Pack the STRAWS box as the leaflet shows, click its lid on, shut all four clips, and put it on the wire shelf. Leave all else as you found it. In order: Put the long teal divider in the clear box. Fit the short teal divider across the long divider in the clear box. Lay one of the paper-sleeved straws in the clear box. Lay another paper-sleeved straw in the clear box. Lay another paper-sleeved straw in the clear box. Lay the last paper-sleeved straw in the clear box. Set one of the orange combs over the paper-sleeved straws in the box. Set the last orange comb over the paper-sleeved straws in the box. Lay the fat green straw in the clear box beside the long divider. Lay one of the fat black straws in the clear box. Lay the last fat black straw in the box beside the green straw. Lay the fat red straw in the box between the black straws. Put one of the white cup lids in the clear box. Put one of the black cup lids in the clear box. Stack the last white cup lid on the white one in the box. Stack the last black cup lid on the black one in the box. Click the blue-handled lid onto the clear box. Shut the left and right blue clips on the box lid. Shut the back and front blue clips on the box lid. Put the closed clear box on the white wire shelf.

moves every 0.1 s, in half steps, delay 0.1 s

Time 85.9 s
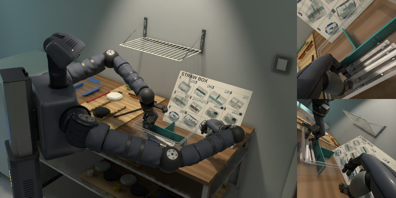C525 R576698577484587547470450581026t515526624i524567625m506567625r490540566l478539559e528677497 L510714610474596489450477416001t515465625i516443625m506455565r490458558l478459552e458638652

Lt502493498i501505498
Lt500498500i500502500r500501500
Lt499501500i500499500
Lt500502500i500498500
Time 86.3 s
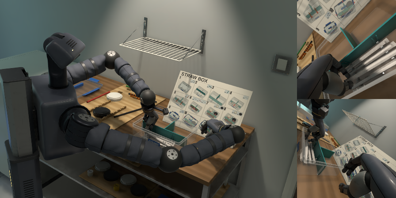C525 R576698577484587547470450581026t515526624i524567625m506567625r490540566l478539559e528677497 L510715610473596490450477416003t515466625i516442626m506455565r490458557l478459552e459639651

Lt500503500i500497500
Lt500504500i499496500
Lm500500501r500500502l500500501
Lt500501500m500500502
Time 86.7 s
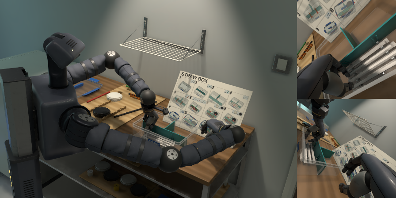C525 R576698577484587547471450581026t515526624i524567625m506567625r490540566l478539559e528677497 L510715610473596490450477416007t515470625i516439626m506455565r490459557l478459552e459639651

Lm500503505r500501506l501503503
Lm500502505l501502505
Lm500500503r500500504
Lt500499499m500500502r500500502l500500503
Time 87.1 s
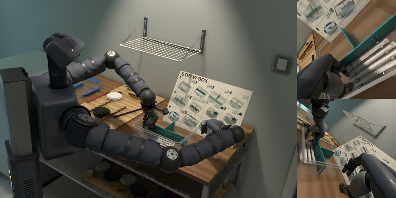C525 R576698577484587547470450581026t515526624i524567625m506567625r490540566l478539559e528677497 L510715610473596490450477416007t515470625i515437626m507458570r490460563l479461556e459638651

Lm500500502r500500502l500500502
Lm500500502
Lm500500502r500500502
L500496500m500500502r500500501l500500501
L502486502m500500502
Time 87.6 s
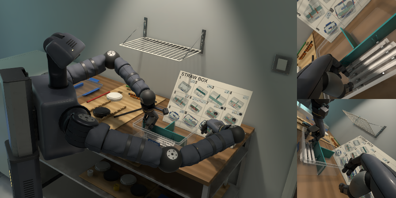C525 R576698577484587547470450581026t515526624i524567625m506567625r490540566l478539559e528677497 L510715610473596490450477416007t515469624i515437626m507457573r490460566l479461559e459638651

L506474503m500499502
L506462501
L502452504
L493444525502500498500e474464515
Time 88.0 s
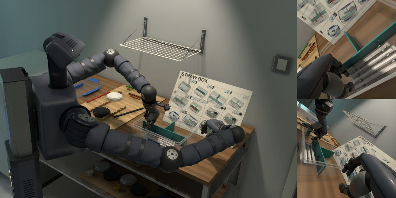C525 R577698577484587547471450581026t515526624i524567625m506567625r490540566l478539559e528677497 L511706611473596490450477416007t515469624i515437626m507456575r490460566l478461560e457635652

L486442551505502494500e459458530
L482458576505502490500
L480480594505502490500
L479494602507502493500
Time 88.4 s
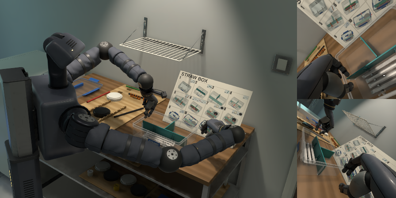C525 R576698577484587547470450581026t515526624i524567625m506567625r490540566l478539559e528677497 L508698626479598493448483416007t515469624i515437626m507456575r490460566l478461560e446629662

L477500604507502493500
L477500602505502492500e428502551
L477498602505502492500e429504545
L479498602507502491500e429508541
